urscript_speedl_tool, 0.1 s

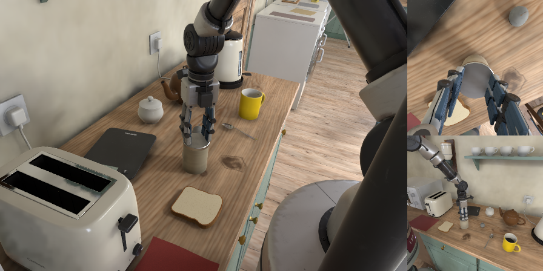R 16 466 691, 0 100 0, 93 0 37, 46. Camera 587, 4 57 82, 100 -7 0

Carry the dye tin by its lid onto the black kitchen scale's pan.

speedl(in_tool([0.000, 0.000, 0.000, 0.00, 0.00, 0.00]), a=5)
rq_move(75)
